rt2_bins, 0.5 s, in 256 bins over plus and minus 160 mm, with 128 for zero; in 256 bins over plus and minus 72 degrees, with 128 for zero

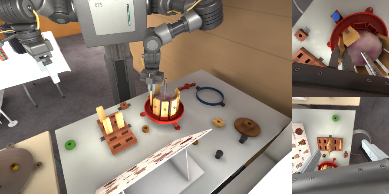R 459 -280 380, 0 0 -100, -84 -54 0, 110. L 390 130 150, 0 -1 -100, 58 81 0, 11. Base. Camera 1011 -44 669, -74 16 -65, 24 97 -3

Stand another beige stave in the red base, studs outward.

0 128 128 128 128 128 128 0 127 128 131 128 128 128 198 128 128 128
